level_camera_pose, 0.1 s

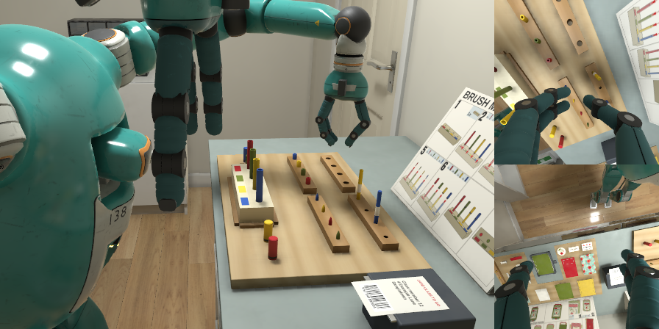R -44 120 336, 0 100 0, 4 0 100, 126, tips 0 -75 146, 12 74 147, -12 74 147. L 206 314 939, -1 100 0, 91 0 -42, 19, tips 0 18 145, 12 -17 147, -12 -17 146. Base. Camera 493, 1 37 93, 100 -1 0
R489530334500600500504500600126t500500500i500500500m500500500 L551579485499600500591500458019t500500500i500500500m500500500 B500500500

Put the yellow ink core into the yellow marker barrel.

L560582483500600500591500458019
